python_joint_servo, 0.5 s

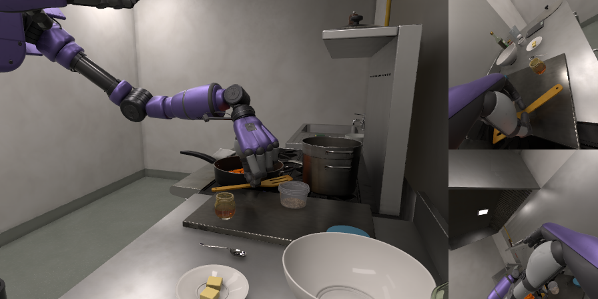R joints 32 23 -15 114 89 -51 29, 683 -42 1520, -20 96 -21, 87 27 42, 168, tips 26 -19 216, 37 182 218, 7 183 219, -22 184 213, -49 181 180. L joints 42 23 -17 61 54 -70 -57, 936 421 985, 11 8 -99, -58 81 0, 1, tips 29 -62 196, 31 -99 199, 12 -79 111, -17 -74 99, -38 -73 90. Torso joints 737. Camera 1209 -589 1348, -35 91 -22, 94 35 -1
right.servo_j([0.558, 0.394, -0.269, 1.991, 1.559, -0.884, 0.509])
right.gripper.move(0.168)
right.move_thumb(0.026, -0.019, 0.216)
right.move_index(0.037, 0.182, 0.218)
right.move_middle(0.007, 0.183, 0.219)
right.move_ring(-0.022, 0.184, 0.213)
right.move_little(-0.049, 0.181, 0.180)
left.servo_j([0.738, 0.402, -0.298, 1.066, 0.947, -1.226, -0.994])
left.gripper.move(0.001)
left.move_thumb(0.029, -0.062, 0.196)
left.move_index(0.031, -0.099, 0.199)
left.move_middle(0.012, -0.079, 0.111)
left.move_ring(-0.017, -0.074, 0.099)
left.move_little(-0.038, -0.073, 0.090)
torso.move(0.737)

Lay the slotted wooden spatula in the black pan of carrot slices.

right.servo_j([0.559, 0.394, -0.270, 1.992, 1.554, -0.883, 0.512])
right.move_thumb(0.026, -0.018, 0.216)
left.servo_j([0.766, 0.483, -0.256, 1.186, 1.009, -1.397, -0.914])
left.gripper.move(0.000)
left.move_thumb(0.031, -0.075, 0.191)
left.move_index(0.033, -0.086, 0.193)
left.move_middle(0.012, -0.079, 0.109)
left.move_ring(-0.018, -0.075, 0.097)
